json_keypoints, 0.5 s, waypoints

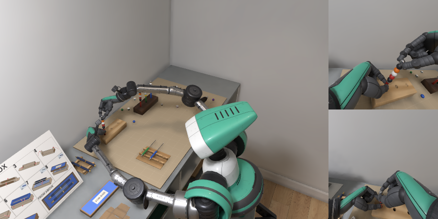R 748 -115 171, 17 56 -81, 96 -28 0, 1, tips 15 35 125, 16 59 126, 6 44 74, -10 40 66, -21 39 60. L 752 -99 76, -15 -84 -52, -98 18 0, 0, tips 16 -37 124, 16 -55 126, 7 -45 62, -10 -43 56, -22 -41 51. Base. Camera 10 905 1092, 29 -76 -58, -93 -36 1
{"right": {"points": [728.2, -182.7, 268.7, 738.5, -112.4, 171.4, 758.5, -118.3, 171.5], "thumb": [15.0, 35.5, 124.7], "index": [16.2, 59.2, 125.7], "middle": [6.4, 43.6, 74.3], "ring": [-9.7, 40.0, 66.2], "little": [-21.4, 38.9, 59.6]}, "left": {"points": [770.5, 1.4, 138.6, 742.5, -97.5, 75.9, 762.2, -101.1, 75.9], "thumb": [15.7, -36.6, 124.1], "index": [16.2, -54.6, 125.6], "middle": [6.8, -45.1, 62.1], "ring": [-9.8, -42.9, 55.7], "little": [-21.7, -41.4, 51.0]}, "base": [0.0, 0.0, 0.000]}

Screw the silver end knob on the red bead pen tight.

{"right": {"points": [682.4, -144.7, 268.0, 741.4, -104.5, 171.1, 750.4, -122.4, 171.2], "thumb": [16.1, 46.6, 120.3], "index": [17.2, 49.2, 121.7], "middle": [6.5, 43.7, 68.8], "ring": [-9.6, 39.9, 60.6], "little": [-19.9, 39.0, 54.3]}, "left": {"points": [770.3, 1.6, 138.7, 742.4, -97.4, 76.0, 762.0, -100.9, 75.9], "thumb": [17.0, -48.3, 120.3], "index": [18.5, -42.5, 120.9], "middle": [6.7, -45.1, 62.0], "ring": [-10.0, -42.4, 55.9], "little": [-21.3, -41.5, 51.1]}, "base": [-0.2, 0.1, 0.000]}
